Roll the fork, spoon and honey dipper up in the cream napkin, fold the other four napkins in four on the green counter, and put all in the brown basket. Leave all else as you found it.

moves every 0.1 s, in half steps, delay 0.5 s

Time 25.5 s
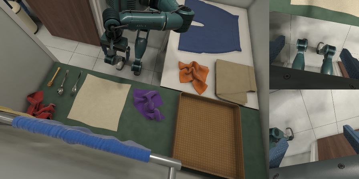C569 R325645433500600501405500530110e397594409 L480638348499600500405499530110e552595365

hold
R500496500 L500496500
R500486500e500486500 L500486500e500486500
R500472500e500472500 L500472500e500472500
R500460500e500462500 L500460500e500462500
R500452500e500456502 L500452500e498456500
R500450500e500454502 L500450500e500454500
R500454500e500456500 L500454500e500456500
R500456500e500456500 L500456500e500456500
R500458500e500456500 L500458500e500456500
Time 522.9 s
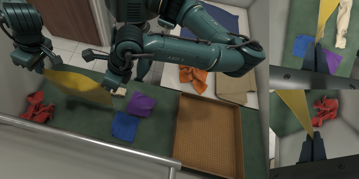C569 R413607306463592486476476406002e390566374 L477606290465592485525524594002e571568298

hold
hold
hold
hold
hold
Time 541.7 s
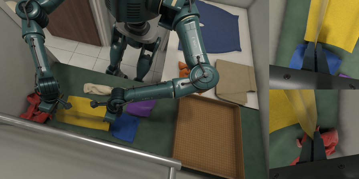C569 R401667282467591473484467407002e398595365 L469665270468591473516533593002e559593294

R504538526494498500500 L504536526496500500500
R504536522494500500500 L504536522494500500500
R504530516496500498500 L504536518
R502524514496498498500 L502532514496498498500
R502516510496498498500 L500522508496498496500
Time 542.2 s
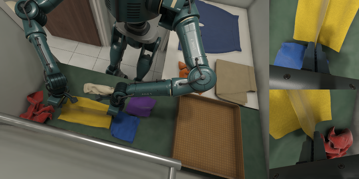C569 R402676290468590471484465408002e393599370 L471674279467590471516535592002e559598295

R502512506 L500516506496498496500
L500508502
hold
hold
R500500504e498492500 L502500506
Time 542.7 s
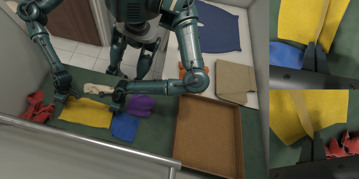C569 R403684295470589467484461409002e390603374 L471682283469589467516539591002e557603296

R502500508500500500514 L504498510502500498514
R502498508506502502500 L504496508
R500494506512502506518 L500494504500500500519
R502490504516502508500 L500492504
R504486504518502508503 L502488506500500500504
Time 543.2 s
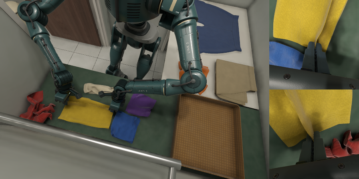C569 R403684295470589467484461409002e390603374 L471683284469589466515539591002e557604296

R504482508520504506500 L504482508
R504478510520504506500 L504476510
R504478510518502506500 L506476510
R504478508514502506503 L506476510500500500503
R506482508510502504500 L506480508
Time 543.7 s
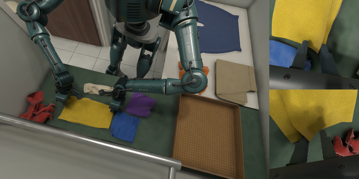C569 R404682297465591477484470406027e393601371 L472682286470590467516539591027e557603296

R502486506508500502500 L504486506
R500492502
R500498500 L500498500
hold
hold
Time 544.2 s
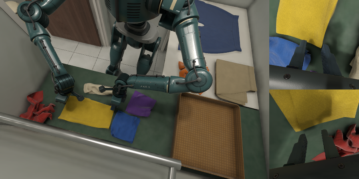C569 R405677300460591492483484403030e397598366 L474675288470590467516539591030e560600295

R502498502498506500500 L496498492500506498500
R506496502496514498503 L494494482498512496503
R512494504494520494500 L490490474498518492500
R514492504490524492500 L486488468498524490500e482474492
R516490504488528492500 L484488464496528488500e478472492
R516492504490528492500 L484490466496526488500e478478494
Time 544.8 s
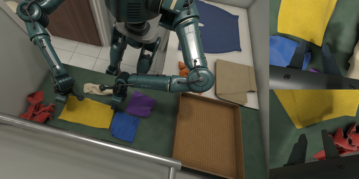C569 R405676300460591494483486402030e397598366 L474674289470590467516539591030e560600295

R516492504490526492500 L484492468498526488500e474480494
R516494504490526492503e496498502 L484492470498526488503
R518494502490528494500 L482492472496526490500
R518494502490528494505 L482492472496528490500
R520498502490526492500 L482496476498528488500
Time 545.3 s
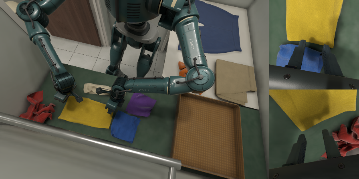C569 R409674301463593494462479410033e396598367 L470672281472591471538539584033e555594294

R518496502490526492500 L482494476498526488503
R518498502490528492500 L482496480496526488500
R518498500490528492500 L482498482496526490500
R520500500490526492500 L482500484496526488500
R520500498488526492503 L482500486498526488500
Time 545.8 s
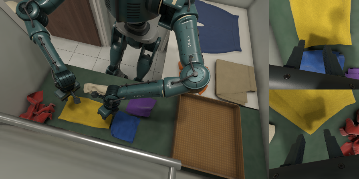C569 R413672302468595494439475425038e395598368 L466670273475594475561535571036e548590293

R520500498488526490500 L480500488498526488500
R520502498490526488500 L480502490496526490503
R522504498490526488500 L476502492496526490500
R524502498490524488503e498504504 L472502492498526490500
R524502496488524488500 L468504494498526488500
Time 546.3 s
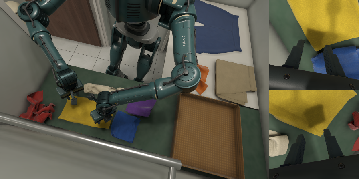C569 R419671302473596492420474446038e395601368 L460669268480595478580529552039e540590293

R522504496488526488500 L468504496496526488500
R524506496490526488500 L464506498496526490500
R524504494490524488500 L464506498496526490503
R526506494490524486500 L462508500496526488500
R526508496488526486503 L460508500496526488503
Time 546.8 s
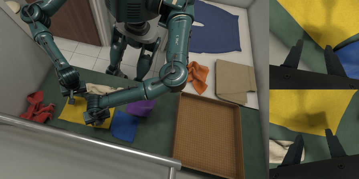C569 R425672301481597488407478470044e395603369 L454669265485597481593521530042e529591295

R526506494488526488500 L458508502498526490500
R526506494490524490503 L458510504498524490500
R524508492490522490500 L462510506496522490500
R522508494492520490500 L464508508496520492500
R516504496494514492500 L474506506498516494500
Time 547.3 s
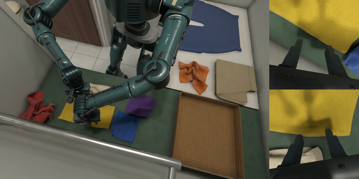C569 R431673300489598482401488495044e395607371 L444671265491598481599511505047e515594300

R512502498496510494500 L482504504498510496500
L490502502498506498500
hold
R500500498 L500500498500500500500
hold
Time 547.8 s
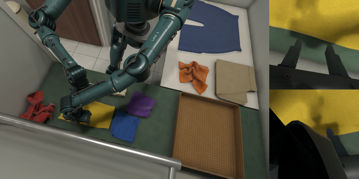C569 R438675298494597475401498517048e397611371 L434674267495598480599502484047e501599309

R500500500
R500502500 L500502500
R500506500 L500506500
R500512498498500500500 L502512500
R500520498e502502498 L502520500
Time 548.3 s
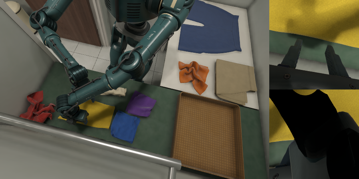C569 R439675298495596474402500520048e397612371 L432674267496598480598500480047e499600311

R500526498 L502526502
R500524496 L502526502
R500522498 L500520502
R500516498 L500516502
R500512498 L500512500
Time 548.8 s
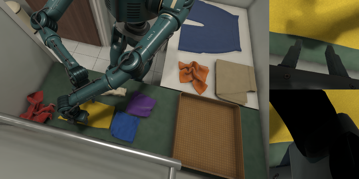C569 R439678298494596473402500520048e397612371 L432677267496598480598500480047e498601311

hold
L500500500
hold
L500500500
hold
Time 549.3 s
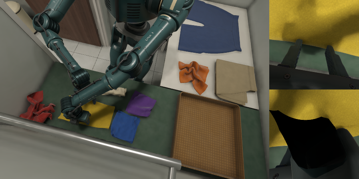C569 R439683297495596473402500520048e399615371 L433682267496598480598500480047e497605314

R500502500 L500502500
R500504500 L500506500
R500506500 L500506500
R500506500 L500506500
R500506500 L500506500
R500506500 L500506502
R500506500 L500506500
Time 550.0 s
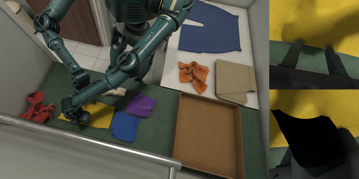C569 R439684297494596473402500520048e399615371 L433683267496598480598500480047e496605314

R500506500 L500506498
R500506500 L500506500
R500506500 L500504500
R500506500 L500506500
R500506500 L498506500
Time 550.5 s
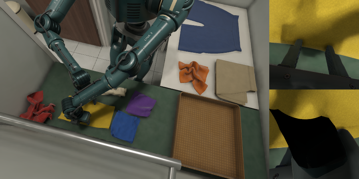C569 R439685297494596473402500520048e399616371 L433684267496598480598500480047e496606316

R500506500 L500506500
R500506500 L500506500
R500506500 L500508500
R500500500 L500500500
hold
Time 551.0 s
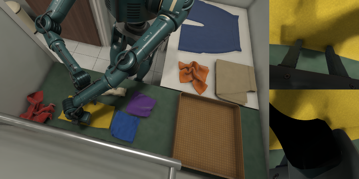C569 R439687297495596473402500520048e400616371 L433686267496598480598500480047e494608318

hold
hold
hold
hold
L500502500
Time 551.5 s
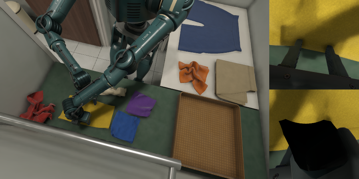C569 R439687297495596473402500520048e400617371 L432686267496598480598500480047e494608318

R500504498 L500504500
hold
L500506500
R500506500
L502506500
R500506500500500500495 L502506500500500500496
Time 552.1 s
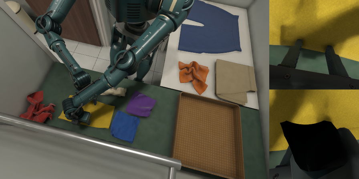C569 R439687297495596473402500520048e400617371 L432686267496598480598500480047e494608318

hold
hold
R496508500
R496508500500500502497 L502508500500500498496
hold
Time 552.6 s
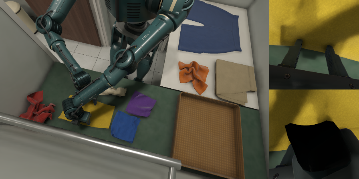C569 R439687297495596472402500520047e400617371 L432686267496598480598500480047e494608318

R496506500
L502506500
R496508500502500502495 L502508500502500500496
hold
L502506500
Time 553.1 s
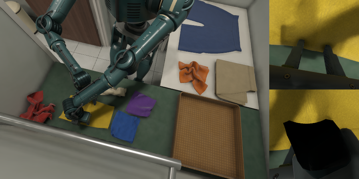C569 R439687297495596472402500520040e400617371 L432686267496598479598500480039e493608319

hold
R496508500502500500496 L502506500500500498495
R496506500 L502508500
hold
R496508500500500502500
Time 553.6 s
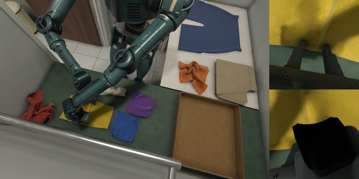C569 R439687297495596472402500520035e400617371 L432686267495598480598501480035e493608319

R496508500500500502496 L502506500500500500497
hold
hold
hold
R496506502502502502495 L504508498500498498495
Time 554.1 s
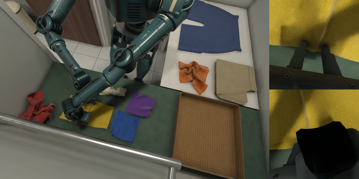C569 R439687297495596472402501519031e400617371 L432686267496598480598500480030e492609321

R496508502
R496508500 L502508500500500500500
hold
R496508500500500500497 L502506500500500500496
hold
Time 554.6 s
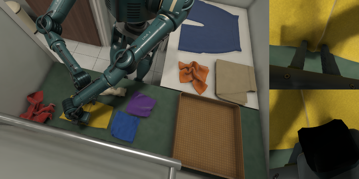C569 R439687297495596472402501519023e400617371 L432686267496598480598500480024e492608320

hold
L502508500
R496508500502500502495 L502508500500500498496
hold
hold
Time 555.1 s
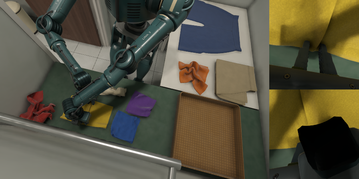C569 R439687297495596472402501519020e400617371 L432686267495598479598501481019e493608318

L502508500502500500500
R496508502500500502496 L502506500502500500495
hold
L502508500
hold
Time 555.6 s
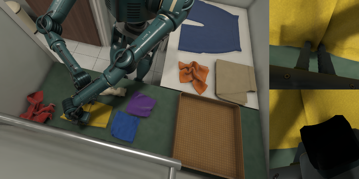C569 R439687296495596472402500519015e400617371 L432686267496598479598500481015e492608320

R496508500502502500494 L504506500500500498494
R496508500502502500494 L504508500500500498494
hold
hold
L502506500
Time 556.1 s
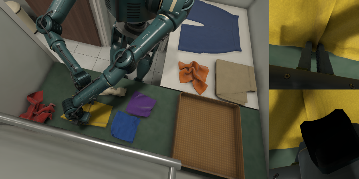C569 R439687297495596472402500519012e400617371 L432686267495598480598501481011e492609320

R498508500500500500490
hold
L504508500
hold
hold
L504506500
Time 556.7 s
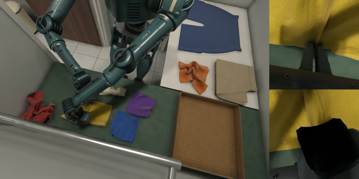C569 R439687297495596472402500520005e400617371 L432686267496598479598500480006e492608320

hold
hold
hold
R498496502 L502496498
R500480502 L504482500
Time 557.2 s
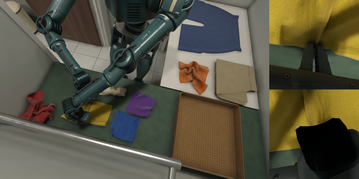C569 R439687296495596472402500519004e400617371 L432686267496598479598500481006e493608319

R502462502502500500500 L506464500500500500490
R502448502 L508450500502498500500
R500442504502498500500 L504442502
R500442506504496500500 L504442504504496500500
R502442506506494500500 L506442504504494498500
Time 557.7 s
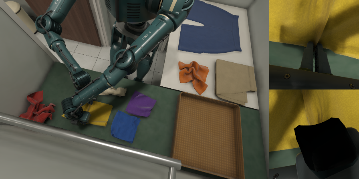C569 R439686297495596472402500520002e399616371 L432684267496598480598500480003e495607316

R504444506506494500500e490466494 L508442504506494498500
R502444506504496498500 L508444504504496500500
R502442506504496498500 L508444504504494500500e516462484
R500444508506492500500 L508444504504492498500
R500444508506490500500 L508442506506490498500
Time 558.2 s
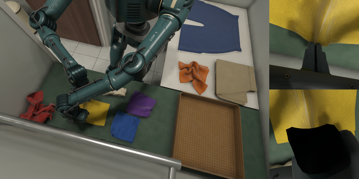C569 R439670298495597475401500517002e396610371 L434669268497598482599500483002e502597307

R502446508504490500500 L510444506506490500500
R502444508504490500500 L510444506504490500500
R500448508504492500500 L510450506504492500500
R500458508504492500500 L510458504502492500500
R500468506504494500500 L508470504502494500500
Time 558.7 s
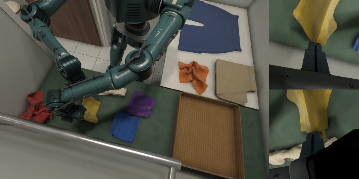C569 R439655300498598479401500511002e394601370 L436654270499599486599500489002e506588304

R500478504504496500500 L504478502502496500500
R500488502 L502488500
hold
hold
hold
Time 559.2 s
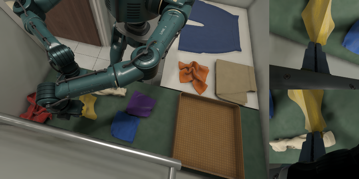C569 R440642301499598482400500503002e393596369 L438641271499599489600500497002e510582302

L500502500
hold
hold
hold
hold
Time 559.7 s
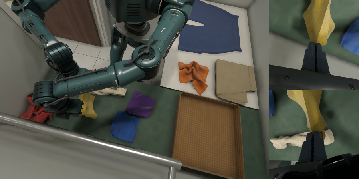C569 R440641301499598483400500503002e393595369 L439640271500599490600500498002e510581301

hold
hold
hold
hold
hold
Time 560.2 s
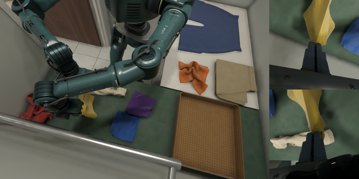C569 R440641302499598483400500503002e393595369 L439640272500599490600500498002e510581301

hold
hold
hold
hold
B498500500
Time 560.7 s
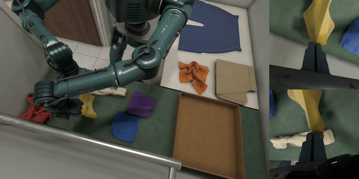C569 R440641302499598483400500503002e393595369 L439640271500599490600500498002e510581301

B488498500
B473495500
B463492500
B463492500
B475495500
hold
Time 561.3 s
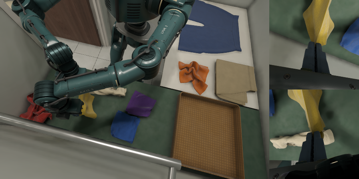C569 R440641303499599483400500503002e394595370 L439640273500600490600500498002e511581303

hold
hold
hold
hold
hold
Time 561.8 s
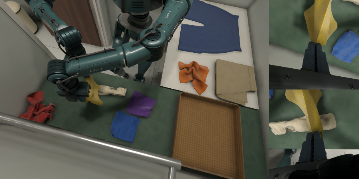C569 R445640318499598482400500503002e398595385 L444639288500599489600500498002e515581318

hold
L500500500
hold
hold
hold
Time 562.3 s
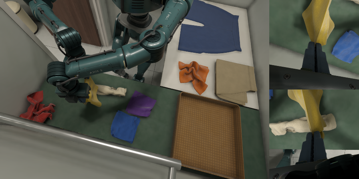C569 R444641317499598483400500503002e398595384 L444640287500599490600500498002e515581317

hold
hold
hold
hold
hold
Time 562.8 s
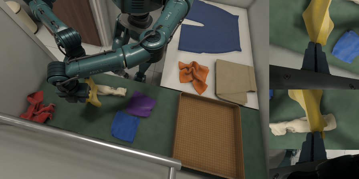C569 R445641317499598483400500503002e398595384 L444640287500599490600500498002e515581317

hold
hold
hold
hold
hold
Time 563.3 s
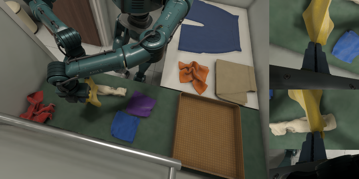C569 R444641317499598483400500503002e398595384 L444640287500599490600500498002e515581317

hold
R504498510502494502500 L512500510502494502500
R506498524504486504500 L526498522502486504500
R508498538504478504500 L540496534504478506500
R510496546506474506500 L544496544506474506500
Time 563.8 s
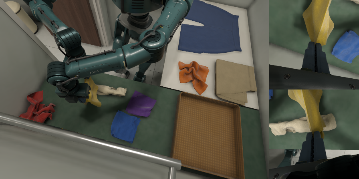C569 R444641317499598483400500503002e398595384 L444640287500599490600500498002e515581317

R508498548508472508500 L542496548508472506500
R506498548508470508500 L538496546506470506500
R502498546508470508500 L534496546506470506500e548494488
R500498542508472508500 L528498546506470506500e540492492
R498500536508472506500 L522498546506468506500
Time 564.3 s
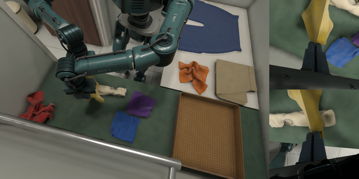C569 R446640324498599485401497488002e396594386 L451639294497600492599504512002e527581312

R494500530508470506500 L518500544506470506500
R488498526506470508500 L512498542506470508500
R482500524504470512500 L504500546506470510500
R470500522504472512500 L492500548504470510500
R458500524504472510500 L482500552502472510500
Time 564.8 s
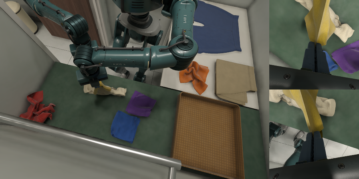C569 R447640335495599490408492461002e393594389 L459639308492600497592509539002e538580309

R448500528502472510500e468484540 L471500554502472510500
R440500531502472510500 L463500554502472510500e470498504
R434500531502472510500 L457500554502472512500e458494508
R430502529502472512500 L453502554504470512500
R428504529502472512500 L451502554504470510500
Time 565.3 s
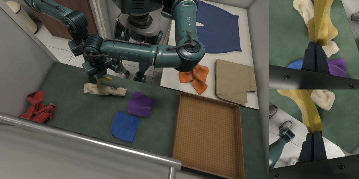C569 R441640342489599492423486437002e389591394 L459639320484599497577514562002e542581309

R426502529502472512500 L448500550502472510500
R426502529504472512500 L446502548502472510500
R430502525504472510500 L448504544502472510500
R434506521502474510500 L450506538502472510500
R440512519502476508500 L454512534500476508500
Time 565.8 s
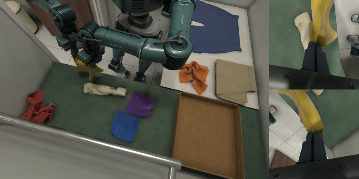C569 R423640350481598490445481419002e380588409 L447639335475597494555519581002e530581311

R448522514502480506500 L460522528500480504500e450506526
R454532510500486502500 L466530522500484500500
R466530508500490502500 L476528514500488500500
R476522504500494502500 L484522508500492500500
R486512502 L494512502
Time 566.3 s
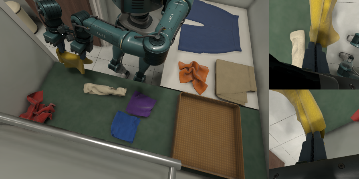C569 R405641357476596486469479407002e375588425 L432640347469594489532521592002e515583317

hold
hold
hold
hold
hold
